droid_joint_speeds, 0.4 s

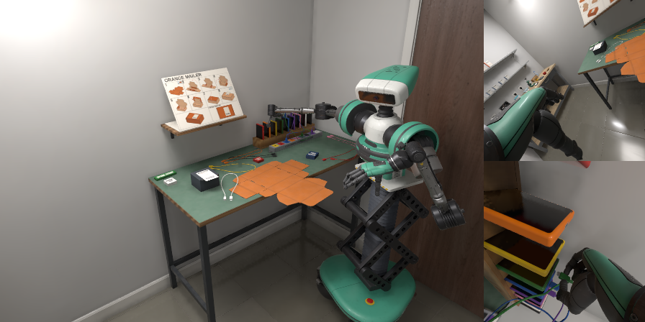R joints 5 81 3 54 10 -83 12, 190 -883 1035, -86 -33 -39, 37 -93 -5, 2, tips 18 35 107, 18 59 108, 6 44 67, -10 42 59, -22 41 54. L joints 7 48 45 132 85 -96 -6, 370 341 1129, 24 -13 -96, -84 46 -27, 96, tips 15 12 123, 21 -106 124, 4 -106 125, -13 -107 122, -28 -104 102. Torso joints 273. Base. Camera 1075 1281 1763, -24 -88 -42, -96 28 -4

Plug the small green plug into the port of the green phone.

[-0.47, 0.00, 0.42, 0.05, 0.03, 0.02, 0.02, 1.00, 0.000, 0.000, 0.000, 0.000, 0.000, 0.000, 0.000, 0.000, 0.000, 0.000, 0.000, 0.000, 0.000, 0.000, 0.000, 0.00, 0.00, 0.00, 0.00, 0.00, 0.00, 0.00, 0.00, 0.000, 0.000, 0.000, 0.000, 0.000, 0.000, 0.000, 0.000, 0.000, 0.000, 0.000, 0.000, 0.000, 0.000, 0.000, 0.000, 0.000, 0.000, 0.000]
